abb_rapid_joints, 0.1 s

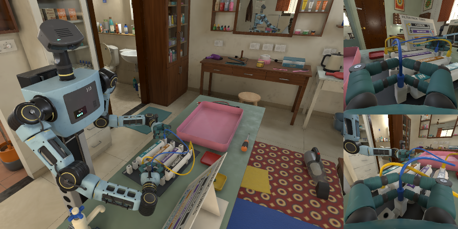R joints 36 7 -28 44 109 -98 -15, 451 5 85, -38 93 -1, 93 38 0, 1, tips 19 -9 109, 19 8 107, -19 11 108, -19 -12 108. L joints -20 -10 35 107 96 -73 -5, 418 253 83, 80 -60 1, -60 -80 1, 3, tips 19 9 109, 19 -10 109, -19 -12 109, -19 12 109. Torso joints 710. Base. Camera 810 -631 764, -32 81 -49, 93 37 -1
T_ROB_R: MoveAbsJ [35.9,7.2,-27.8,43.7,109.0,-97.9,-15.2], vmax, fine, tool0;
T_ROB_R: g_MoveTo 1.4;
T_ROB_R: Set_thumb [18.5,-9.3,109.3];
T_ROB_R: Set_index [18.6,8.3,106.7];
T_ROB_R: Set_middle [-18.6,11.4,108.4];
T_ROB_R: Set_ring [-18.6,-12.2,108.3];
T_ROB_L: MoveAbsJ [-20.3,-9.6,34.7,107.4,96.1,-72.7,-4.7], vmax, fine, tool0;
T_ROB_L: g_MoveTo 2.7;
T_ROB_L: Set_thumb [18.6,9.2,108.5];
T_ROB_L: Set_index [18.6,-9.7,108.9];
T_ROB_L: Set_middle [-18.6,-11.7,108.6];
T_ROB_L: Set_ring [-18.6,12.0,108.7];
Set_torso [709.8];
Set_base [0.0,0.0,0.0];

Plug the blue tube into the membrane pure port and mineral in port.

T_ROB_R: MoveAbsJ [36.2,7.0,-27.7,42.9,109.0,-98.1,-15.7], vmax, fine, tool0;
T_ROB_R: g_MoveTo 21.8;
T_ROB_R: Set_thumb [18.5,-19.9,109.2];
T_ROB_R: Set_index [18.6,20.3,109.1];
T_ROB_R: Set_middle [-18.6,20.0,109.4];
T_ROB_R: Set_ring [-18.6,-19.8,109.3];
T_ROB_L: MoveAbsJ [-20.4,-9.6,34.8,107.1,96.4,-73.0,-5.1], vmax, fine, tool0;
T_ROB_L: g_MoveTo 21.1;
T_ROB_L: Set_thumb [18.6,19.8,108.9];
T_ROB_L: Set_index [18.6,-19.7,108.8];
T_ROB_L: Set_middle [-18.6,-19.9,108.5];
T_ROB_L: Set_ring [-18.6,19.6,108.6];
Set_base [0.1,0.0,0.0];
